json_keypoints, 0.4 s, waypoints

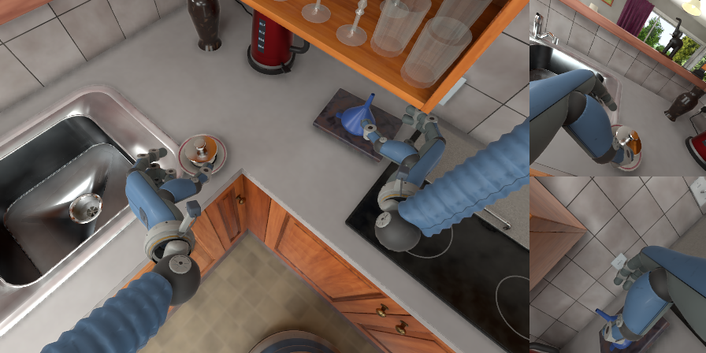R 524 -675 153, 86 -44 -26, -46 -89 0, 100, tips 26 12 198, 42 137 200, 11 138 199, -18 65 106. L 799 -204 118, 42 -76 -50, -87 -49 0, 66, tips 26 -12 198, 27 -138 199, 11 -70 119, -18 -64 107. Camera 431 -120 726, 30 -31 -90, -67 -74 4
{"right": {"points": [421.1, -621.9, 183.2, 551.6, -621.9, 152.6, 496.9, -728.1, 152.5], "thumb": [26.1, 12.1, 198.0], "index": [42.1, 137.1, 200.1], "middle": [11.0, 137.9, 199.5], "ring": [-18.0, 64.9, 106.2]}, "left": {"points": [748.6, -113.2, 177.8, 761.4, -225.0, 118.0, 836.5, -183.3, 117.8], "thumb": [26.3, -12.0, 198.2], "index": [26.7, -137.7, 199.5], "middle": [11.1, -69.7, 119.4], "ring": [-18.3, -64.3, 106.5]}}

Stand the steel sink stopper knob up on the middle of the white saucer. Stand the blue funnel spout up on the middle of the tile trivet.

{"done": true}
